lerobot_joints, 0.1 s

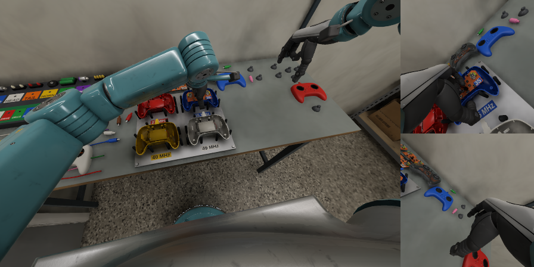R joints 95 77 -64 118 72 -77 41, 530 -359 141, 0 0 -100, 100 0 0, 56, tips 15 -1 124, 15 95 126, 6 44 74. L joints 89 -1 -74 88 42 -99 78, 540 -76 39, -12 -1 -99, -99 0 12, 27, tips 16 -17 106, 17 -75 105, 6 -43 74. Torso joints 166. Base. Camera 197 -12 401, 50 -10 -86, -19 -98 0
{"right_j1.pos": 95.2, "right_j2.pos": 77.4, "right_j3.pos": -63.7, "right_j4.pos": 118.2, "right_j5.pos": 72.0, "right_j6.pos": -76.9, "right_j7.pos": 40.5, "right_grip.pos": 58, "right_thumb_x.pos": 15.2, "right_thumb_y.pos": -1.2, "right_thumb_z.pos": 124.4, "right_index_x.pos": 15.2, "right_index_y.pos": 95.1, "right_index_z.pos": 125.6, "right_middle_x.pos": 6.4, "right_middle_y.pos": 43.6, "right_middle_z.pos": 74.1, "left_j1.pos": 88.8, "left_j2.pos": -0.9, "left_j3.pos": -74.5, "left_j4.pos": 87.8, "left_j5.pos": 41.9, "left_j6.pos": -99.3, "left_j7.pos": 78.3, "left_grip.pos": 28, "left_thumb_x.pos": 16.0, "left_thumb_y.pos": -17.2, "left_thumb_z.pos": 106.5, "left_index_x.pos": 16.6, "left_index_y.pos": -75.1, "left_index_z.pos": 104.7, "left_middle_x.pos": 6.1, "left_middle_y.pos": -43.3, "left_middle_z.pos": 74.1, "t1.pos": 165.8, "forward.pos": 0.0, "left.pos": 0.0, "turn_left.pos": 0.0}

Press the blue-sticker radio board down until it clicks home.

{"right_j1.pos": 95.3, "right_j2.pos": 77.4, "right_j3.pos": -63.6, "right_j4.pos": 118.1, "right_j5.pos": 72.1, "right_j6.pos": -77.0, "right_j7.pos": 40.4, "right_grip.pos": 58, "right_thumb_x.pos": 15.2, "right_thumb_y.pos": -1.6, "right_thumb_z.pos": 124.3, "right_index_x.pos": 15.2, "right_index_y.pos": 95.2, "right_index_z.pos": 125.5, "right_middle_x.pos": 6.4, "right_middle_y.pos": 43.6, "right_middle_z.pos": 74.2, "left_j1.pos": 88.8, "left_j2.pos": -1.1, "left_j3.pos": -74.2, "left_j4.pos": 87.3, "left_j5.pos": 43.0, "left_j6.pos": -99.7, "left_j7.pos": 77.7, "left_grip.pos": 29, "left_thumb_x.pos": 15.6, "left_thumb_y.pos": -16.8, "left_thumb_z.pos": 106.5, "left_index_x.pos": 15.6, "left_index_y.pos": -77.3, "left_index_z.pos": 108.9, "left_middle_x.pos": 6.2, "left_middle_y.pos": -43.3, "left_middle_z.pos": 73.6, "t1.pos": 165.0, "forward.pos": 0.0, "left.pos": -0.1, "turn_left.pos": 0.0}
